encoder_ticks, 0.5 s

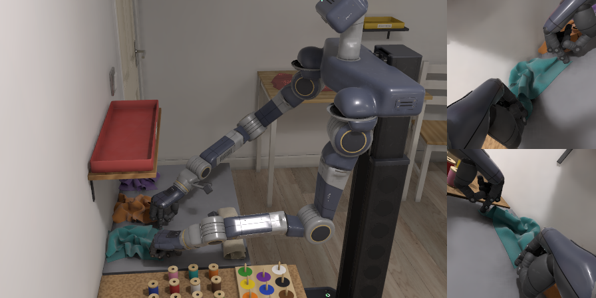R joints 30 45 -87 67 33 -20 16, 603 -15 12, 28 20 -94, 76 55 34, 0, tips 21 44 80, 17 47 124, 6 44 75, -10 40 66, -22 38 60. L joints -7 16 14 75 36 -44 -49, 596 145 13, 32 -15 -94, -85 39 -35, 0, tips 22 -44 80, 17 -48 125, 6 -44 74, -10 -40 67, -22 -39 60. Torso joints 580. Base. Camera 508 1289 942, -8 -89 -44, -100 9 0
2392,2560,1063,2812,2423,1822,2226,0,21,44,80,17,47,124,6,44,75,-10,40,66,-22,38,60,1969,2225,2209,2904,2454,1544,1494,0,22,-44,80,17,-48,125,6,-44,74,-10,-40,67,-22,-39,60,580,0,0,2048

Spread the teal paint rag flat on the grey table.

2497,2500,1025,2914,2365,1785,2218,0,21,44,80,16,47,124,6,44,74,-10,40,67,-22,38,60,1969,2157,2212,2978,2470,1532,1494,0,22,-44,81,17,-46,124,6,-43,75,-10,-40,66,-23,-39,61,580,0,0,2048
